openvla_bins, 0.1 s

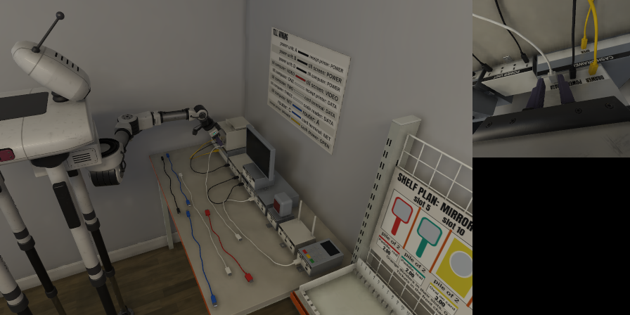R -93 -85 1797, 41 65 64, -39 -50 77, 26. Base. Camera 1850, 0 -84 -55

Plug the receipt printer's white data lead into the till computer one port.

121 133 113 127 137 134 60 128 128 128
